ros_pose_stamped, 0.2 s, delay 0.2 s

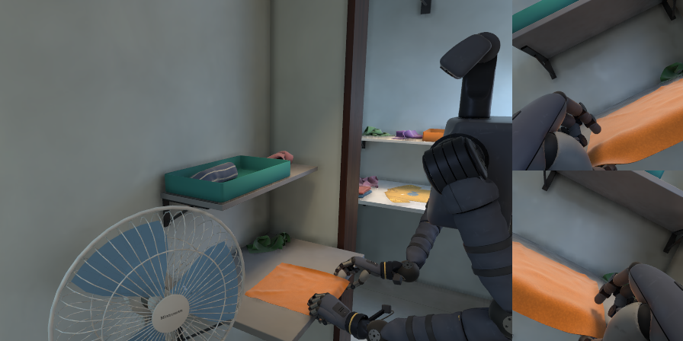R 399 -83 765, 68 25 -69, 71 0 70, 27, tips 15 18 124, 15 75 125, 6 44 74, -10 40 66, -22 39 59. L 401 153 766, 72 -29 -63, -66 2 -75, 25, tips 15 -19 124, 15 -75 125, 6 -43 74, -10 -40 66, -21 -39 59. Base. Camera 19 1109 1419, 52 -83 -21, -85 -53 0
right_pose: {position: {x: 0.3989, y: -0.0827, z: 0.7653}, orientation: {x: 0.615, y: 0.684, z: 0.347, w: 0.184}}
right_gripper: {position: 0.0269}
right_thumb: {thumb_x: 0.0150, thumb_y: 0.0175, thumb_z: 0.1242}
right_index: {index_x: 0.0151, index_y: 0.0753, index_z: 0.1252}
right_middle: {middle_x: 0.0061, middle_y: 0.0435, middle_z: 0.0740}
right_ring: {ring_x: -0.0100, ring_y: 0.0402, ring_z: 0.0658}
right_little: {little_x: -0.0215, little_y: 0.0394, little_z: 0.0593}
left_pose: {position: {x: 0.4006, y: 0.1525, z: 0.7660}, orientation: {x: -0.590, y: 0.685, z: -0.379, w: 0.198}}
left_gripper: {position: 0.0250}
left_thumb: {thumb_x: 0.0153, thumb_y: -0.0190, thumb_z: 0.1242}
left_index: {index_x: 0.0153, index_y: -0.0747, index_z: 0.1252}
left_middle: {middle_x: 0.0060, middle_y: -0.0434, middle_z: 0.0743}
left_ring: {ring_x: -0.0097, ring_y: -0.0402, ring_z: 0.0658}
left_little: {little_x: -0.0212, little_y: -0.0393, little_z: 0.0594}
base: {forward: 0.0000, left: 0.0000, turn_left: 0.000}

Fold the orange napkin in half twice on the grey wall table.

right_pose: {position: {x: 0.3940, y: -0.0829, z: 0.7688}, orientation: {x: 0.615, y: 0.684, z: 0.347, w: 0.184}}
right_gripper: {position: 0.0217}
right_thumb: {thumb_x: 0.0154, thumb_y: 0.0223, thumb_z: 0.1244}
right_index: {index_x: 0.0155, index_y: 0.0705, index_z: 0.1253}
right_middle: {middle_x: 0.0061, middle_y: 0.0435, middle_z: 0.0734}
right_ring: {ring_x: -0.0099, ring_y: 0.0407, ring_z: 0.0657}
right_little: {little_x: -0.0210, little_y: 0.0393, little_z: 0.0597}
left_pose: {position: {x: 0.3959, y: 0.1525, z: 0.7697}, orientation: {x: -0.589, y: 0.685, z: -0.379, w: 0.197}}
left_gripper: {position: 0.0144}
left_thumb: {thumb_x: 0.0153, thumb_y: -0.0286, thumb_z: 0.1232}
left_index: {index_x: 0.0158, index_y: -0.0652, index_z: 0.1242}
left_middle: {middle_x: 0.0061, middle_y: -0.0434, middle_z: 0.0727}
left_ring: {ring_x: -0.0097, ring_y: -0.0402, ring_z: 0.0648}
left_little: {little_x: -0.0211, little_y: -0.0393, little_z: 0.0584}
base: {forward: -0.0001, left: 0.0000, turn_left: 0.000}
